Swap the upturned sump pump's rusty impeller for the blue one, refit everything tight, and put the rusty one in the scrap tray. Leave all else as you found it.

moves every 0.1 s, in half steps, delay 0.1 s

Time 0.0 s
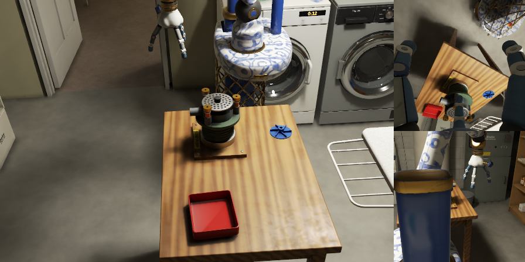C537 R468683622500600500600500504142t500418647i571541647m429541647e521599681

hold
B500498500
B501493500
B502487500
B502481500
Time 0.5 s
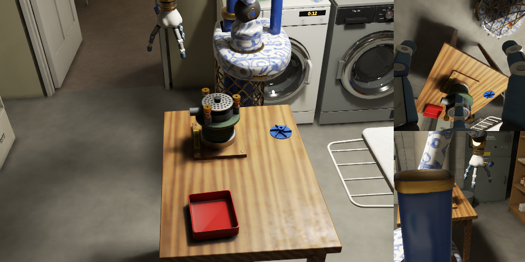C537 R467682622500600500600500504142t500418647i571541647m429541647e519599681

B503474500
B504468500
B504463500
B504458500
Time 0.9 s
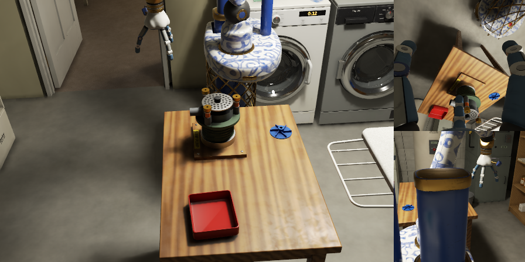C537 R454683619500600500600500504142t500418647i571541647m429541647e509599679

B505453500
B506450499
B506447499
B506444500
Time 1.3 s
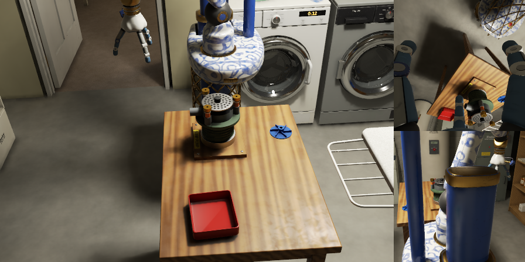C537 R433683616500600500600500504142t500418647i571541647m429541647e489599676

B506442500
B507441500
B507441500
B507442500
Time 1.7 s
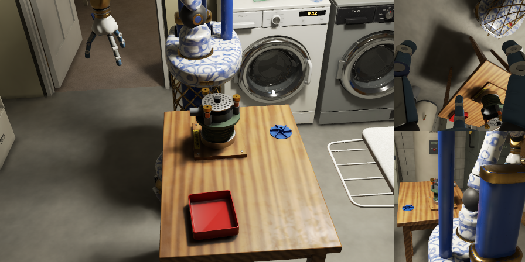C537 R407683612500600500600500504142t500418647i571541647m429541647e463599672

B506443499
B506444499
B506447500
B506451500
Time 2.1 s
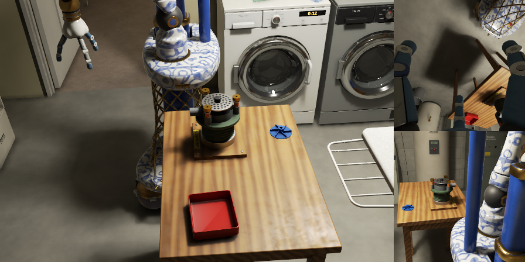C537 R382683608500600500600500504142t500418647i571541647m429541647e438599668

B505455500
B504459500
B504464500
B504470500
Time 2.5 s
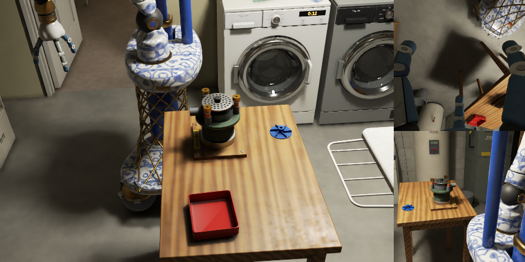C537 R363683605500600500600500504142t500418647i571541647m429541647e418599664

B503476500
B502482500
B501488500
B501494500
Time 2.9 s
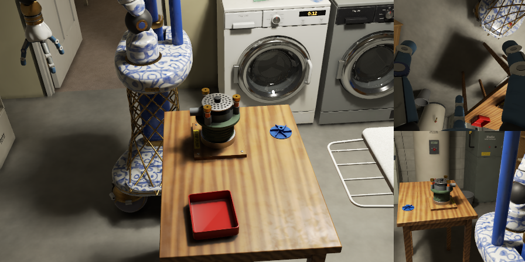C537 R353683603500600500600500504142t500418647i571541647m429541647e406599663

B501497502
B503495508
B505490515
B508486522
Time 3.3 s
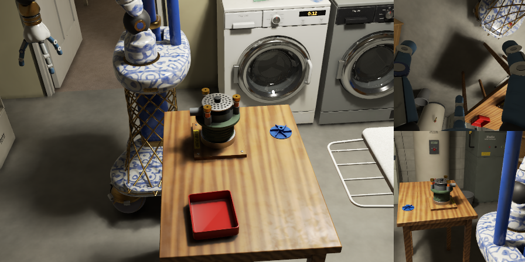C537 R353682601500600500600500506142t500418647i571541647m429541647e404599661

B510482528
B513477534
B515473541
B517470547
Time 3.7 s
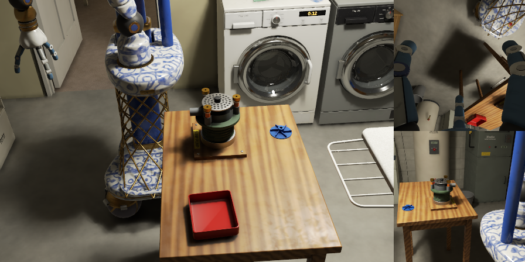C537 R353682589500600500599500515142t500418647i571541647m429541647e399599655

B519467552
B522463557
B524460562
B526457566
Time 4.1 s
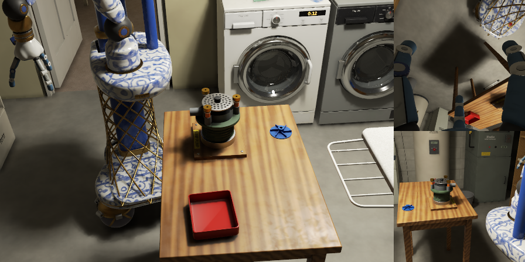C537 R356683567500600500595500531142t500418647i571541647m429541647e392599641

B527455570
B528453574
B530451577
B531449579
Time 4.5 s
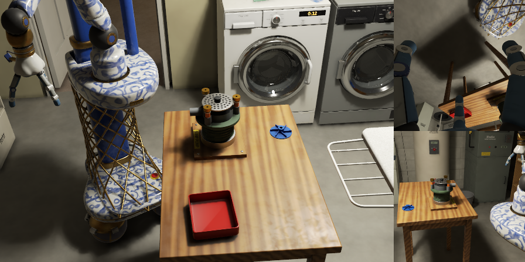C537 R366682540500600500586500551142t500418647i571541647m429541647e385599620

B532449580
B533448582
B533447583
B533447583
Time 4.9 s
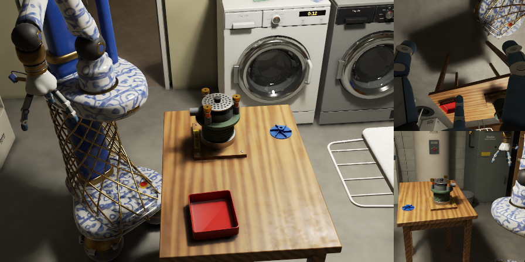C537 R384683513500600500570500571142t500418647i571541647m429541647e382599595

B533448583
B532448582
B531449580
B530451577
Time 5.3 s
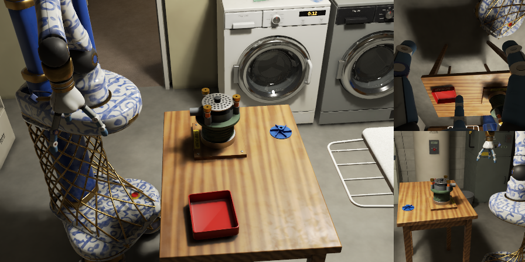C537 R409683490500600500550500587142t500418647i571541647m429541647e387599569

B529452575
B528454572
B527456569
B525459565
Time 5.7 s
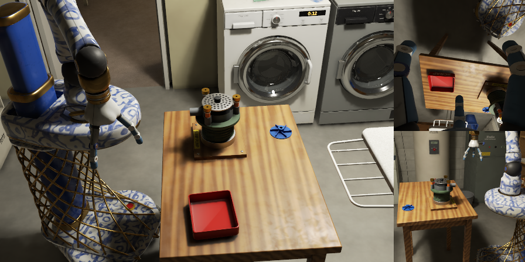C537 R436683476500600500529500596142t500418647i571541647m429541647e396599548

B523462560
B521464555
B518467549
B516471544
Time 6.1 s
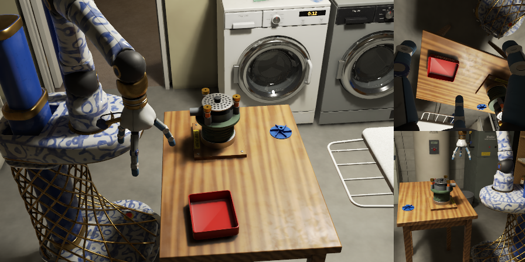C537 R459683470500600500511500599142t500418647i571541647m429541647e407599532

B514476538
B512480532
B509483526
B507487519
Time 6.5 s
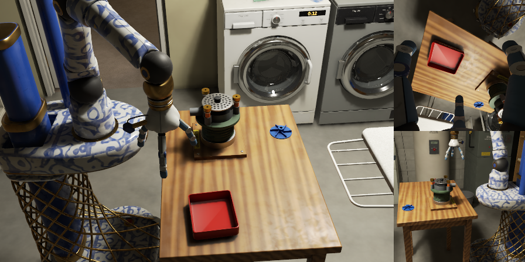C537 R473683468500600500500500600142t500418647i571541647m429541647e416599524

B504492512
hold
hold
hold
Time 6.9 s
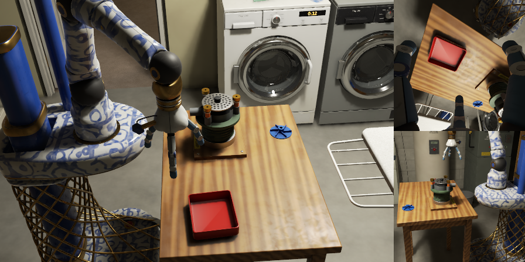C537 R477683468500600500497500600142t500418647i571541647m429541647e419599521

hold
R505502518500506500500t500502500i499499500m501499500
R510504537500516500500t500507500i494497500m506497500
R513506554500544500500t500512500i490494500m510494500
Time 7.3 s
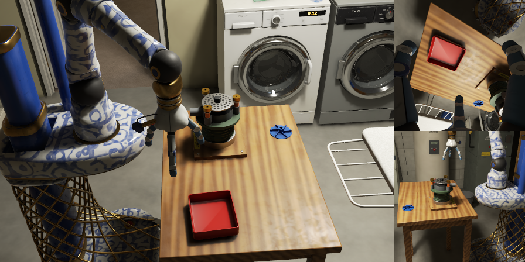C537 R478683470500600500501500600142t500419647i570540647m430540647e419599522

R518506561500572500500t500511500i490495500m510495500
R517506558500590500500t500509500i491495500m509495500
R515506555500600500500t500506500i491495500m509495500
R513504551501604498500t500505500i491494500m509494500
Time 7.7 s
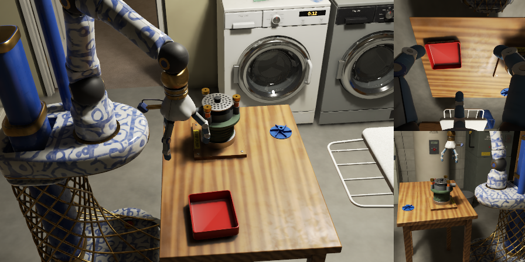C537 R482684483500600500555500584118t500433647i558534647m442534647e419597529

R513504546501604498500t500505500i491495500m509495500
R514506545503606499500t500506500i491495500m509495500
R513504546502606501500t500507500i491495500m509495500
R513504546500604500500t500508500i491494500m510494500
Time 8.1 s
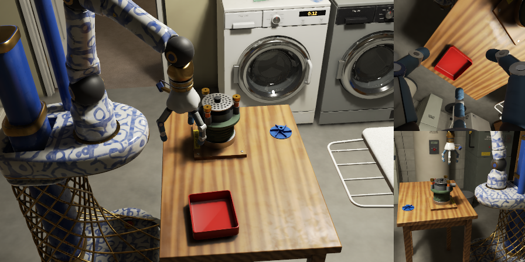C537 R485686493500600500598500518097t500440647i547527647m453527647e419596533

R513504546501604498500t500508500i490494500m510494500
R513506546501606498500t500508500i490494500m510494500
R513504546500606500500t500508500i489494500m510494500
R513504546501606498500t500509500i489494500m511494500
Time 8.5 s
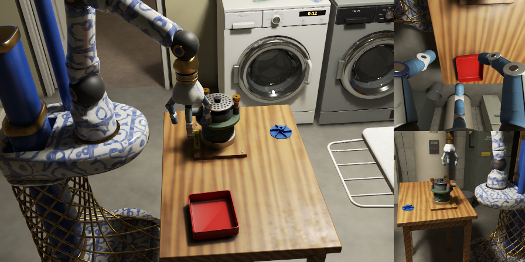C537 R488687504500600499582500442073t500449647i536521647m464521647e419595537

R513504546501604498500t500512499i495497499m505497499
R512504548501604498500t500512499i495497499m505497499
R513504546501606498500t500512500
R513504546501606498500t500503499i493496498m507496498
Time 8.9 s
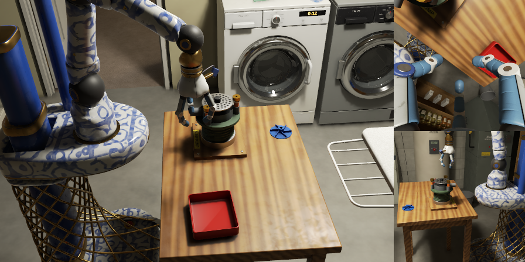C537 R491688514500600499515499401052t500463646i528516646m472516646e419595539

R513506546503604499500t500516495i476486490m524486490
R513506546503606499500t500503500i500500501m500500501
R513504546500604500500t500513497i489494496m511494496
R514504549500602500500t500496503i512507505m488507505
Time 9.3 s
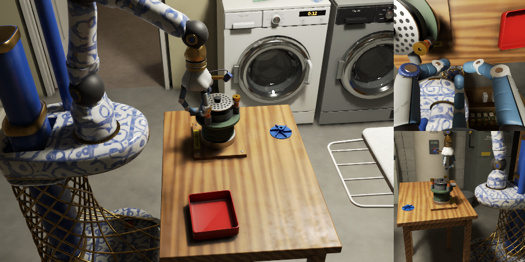C537 R494689525500600500439500421027t500473645i516509643m484509643e420595541

R515506552501596498500
R515506555501582498500
R515504555500562500500
R513504546500538500500i502501500m498501500
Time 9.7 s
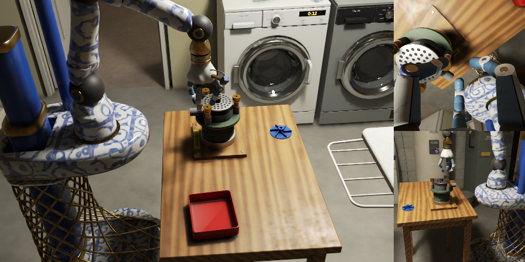C537 R498690536500600500403500475041t500471647i525514647m475514647e422596542

R510504532501516498500
R505500518503506499500
hold
R500500500500500500500
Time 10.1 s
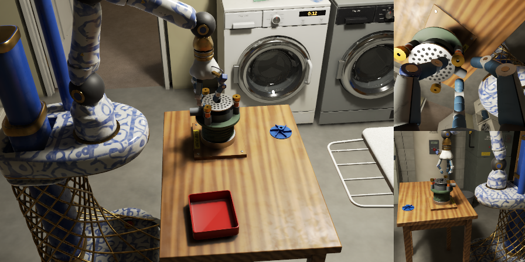C537 R500690543500600500401500488043t500470647i526515647m474515647e424596543

hold
hold
R504510498t500503500i498499500m502499500
R507522497t500506500i496497500m504498500
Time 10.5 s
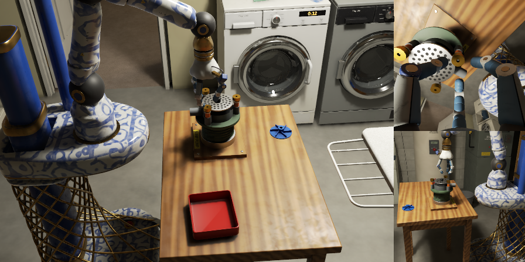C537 R500691542500600500401500488043t500470647i526515647m474515647e424596543

R506528499
R503528499t500506500i496497500m504497500
R501522498t500506500i496498500m504497500
R500514500t500505500i495498500m504497500
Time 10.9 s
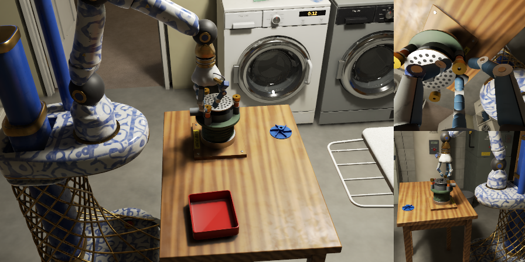C537 R501697542500600500401500488032t500477647i522512647m478512647e427597543

R500506500t500506500i495498500m505498500
Rt500500499i495498500m505498500
Ri496497500m505498500
Ri495497500m500500499
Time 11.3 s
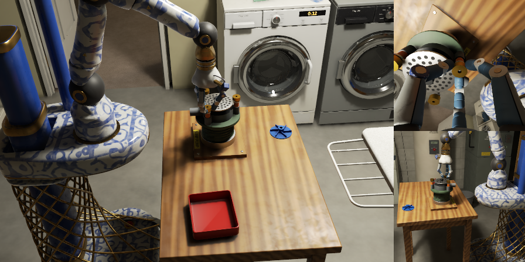C537 R501698542500600500401500488024t500480647i517510647m482510647e428597543

Rt500509497i492495496m509495496
Rt500517494i484491490m517490490
Rt500517493i483491489m519490490
Rt500515493i484491490m518490490
R498500499t500514494
hold
Rt500515493i483490490m518490490
R498500499500492500500t500517492i481489488m521489488
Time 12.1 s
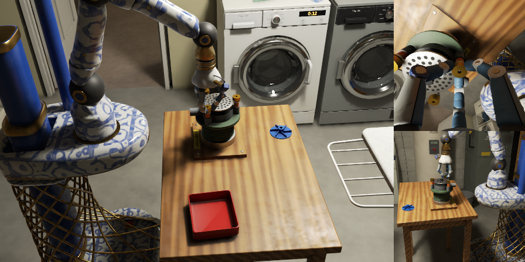C537 R501698542500600500401500488020t500482646i515509646m483509646e428597543

R498500499500454500500t500519491i479487486m523487486
R498500499500414500500t500519490i478486485m524487485
R498500499500396500500t500519490m525489485
R498500499499392502500
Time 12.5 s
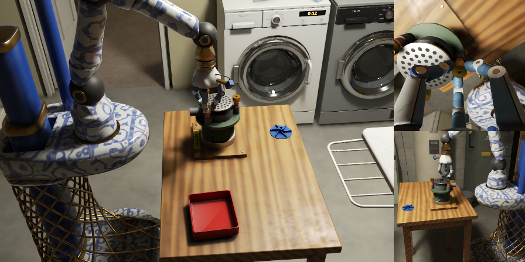C537 R501698542500600500410500456019t500483646i514510646m483507646e428597542

R498500499499390502500
R498498499500392500500
R499498497500392500500
R499500497498392499500
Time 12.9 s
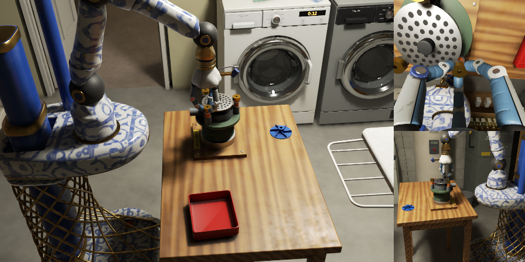C537 R501698542500600500471500404019t500483646i515509646m483508646e428597541

R499500497498392499500
R499498497500392500500
R499498497499392502500
R501500498499390502500i479485485m524490486
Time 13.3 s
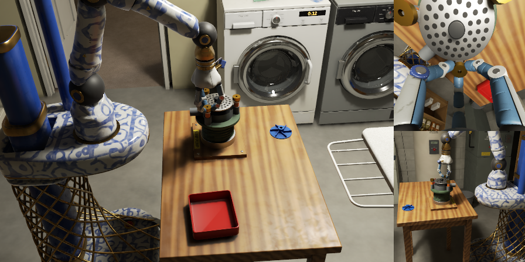C537 R501698542500600500550500413019t500483646i515509646m484508646e428597541

R501500498500390500500
R502498497500392500500
R502498497498392499500
R501500498498392499500
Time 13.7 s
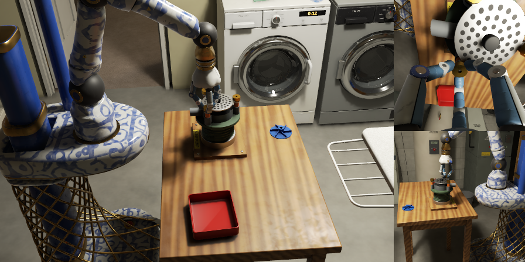C537 R500698542500600500597501478019t500483646i516509646m484509646e428597539

R501498498500392500500e500502486
R503498499500392500500
R501500498500394500500
R500498500500394500500i476485484
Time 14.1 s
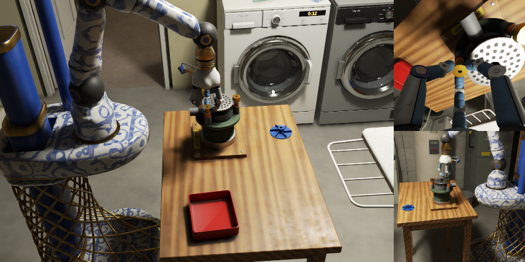C537 R500698542500600500583500556019t500483646i516509646m485509646e428598537

R502498501500392500500
R500500500500392500500
R500498500500394500500
R500498500500392500500e499502483
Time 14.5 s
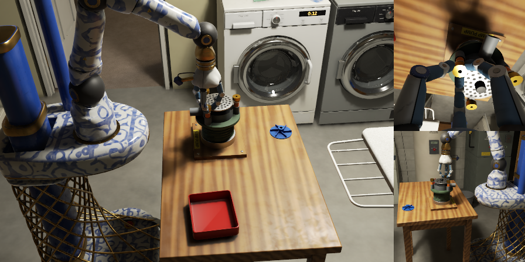C537 R501698542500600500516500599019t500483646i516509646m485509646e428598535

R500500500498392499500
R500498500498394499500
R498498499500394500500
R498500499499392502500
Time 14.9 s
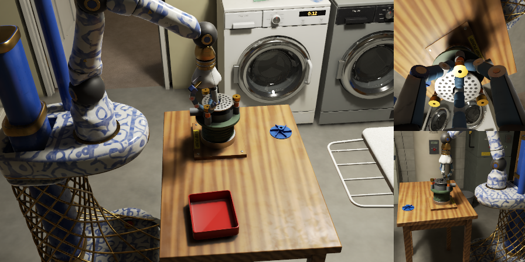C537 R501698542500600500439501579019t500483646i516509646m485509646e428598532

R498498499499392502500e504508472
R498498499500394500500
R498500499500400500500e507518440
R497500498499406502500e518542393
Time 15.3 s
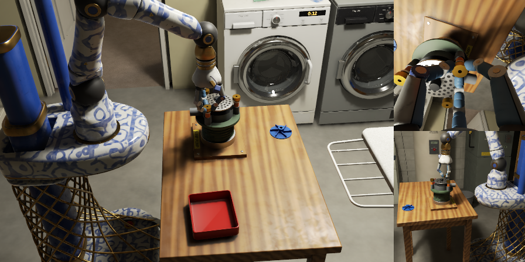C537 R501698542500600500400500509019t500483646i516509646m484509646e429600526

R499498497500434500500e518546400
R500498496
R499498497500496500500
hold
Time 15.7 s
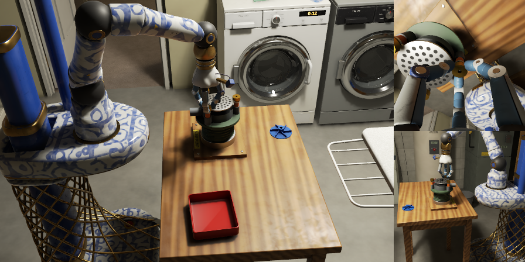C537 R501698542501600500408501462019t500483646i515509646m484508646e432607510

Rt500517492i479486486m522491487
Rt500508497i490494495m511496495
R499498497500506500500t500499500i500500501m500500501e502508489
R499498497500510500500i501501500m499500500
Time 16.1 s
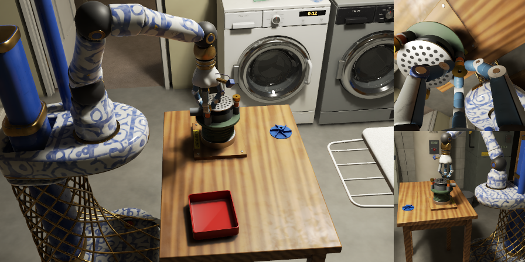C537 R501698542500600500408500461020t500482647i515509646m484509646e432607509

R499500497500514500500t500499499i502501499m499501499
R500500500500534500500t500499499i502501499m499501499
R500500500500560500500t500497499i504502500m498502499
R500500500500582500500t500494500i505503501m496503500
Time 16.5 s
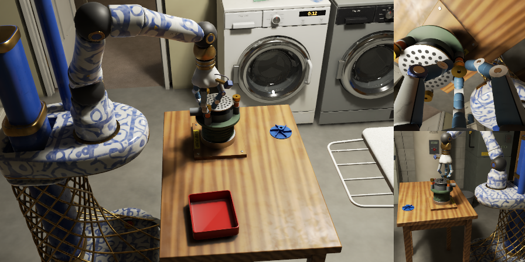C537 R501698542500600500403500475025t500480646i517510646m481510647e431607510

R500500500500598500500t500495500
R500500500500606500500m498501500
R500500500500608500500
R500498500501608498500
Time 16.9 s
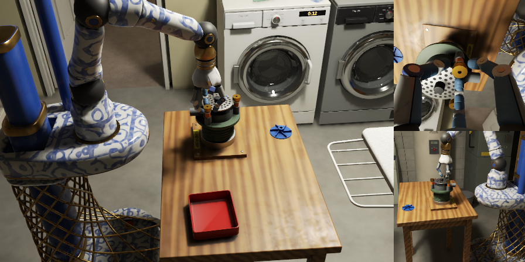C537 R501698542500600500411500545035t500474646i521513647m478513646e430602520

R500498500501606498500
R499500502500606500500
R500500500500608500500
R500500500500608500500
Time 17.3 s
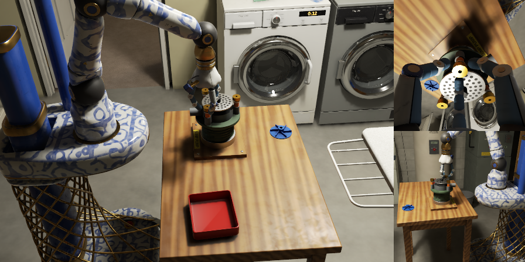C537 R501698542500600500472500596035t500474646i522513647m478512646e429599528

R500500500501608498500
R500500500501606498500
R500498500500606500500
R500498500502608501500
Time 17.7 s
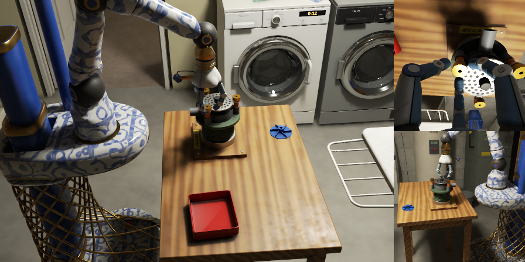C537 R501698542500600500552500586035t500474646i522513647m478512646e428598533

R500500500500608500500e500500504
R500500500500606500500
R500500500501608498500
R500500500501608498500
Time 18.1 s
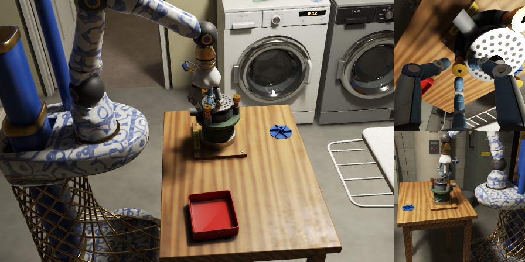C537 R501698542500600500598500520035t500474646i522513647m478512646e428598535

R498500499500606500500
R500500500500608500500
R500498500501608498500
R500498500501606498500
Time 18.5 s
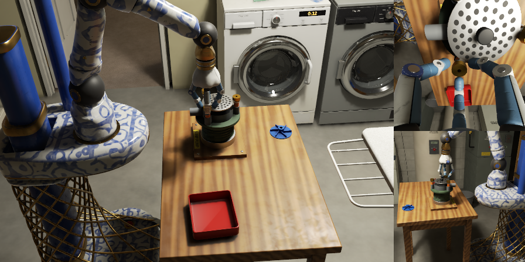C537 R501698542500600500581500442035t500474646i522513647m478512646e428598538

R500500500500608500500
R500500500500608500500
R500500500500608500500
R500500500500608500500
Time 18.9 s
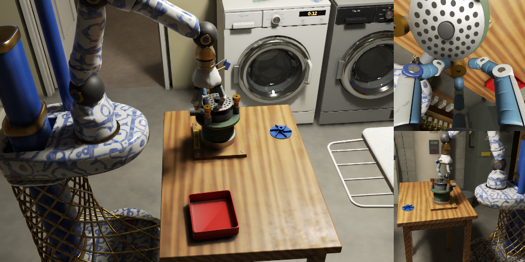C537 R501698542500600500513500401035t500474646i522513647m478512646e428597540

R500500500500608500500
R500498500501606498500
R500498500501606498500
R500500500500598500500
